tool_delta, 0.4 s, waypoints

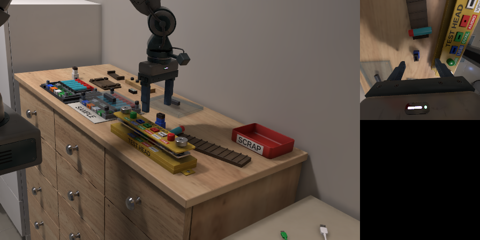R -38 361 1038, 0 100 0, -63 0 -78, 79. Base. Camera 1336, 3 36 93, 100 -7 0

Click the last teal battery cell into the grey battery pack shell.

R577507516500500495500
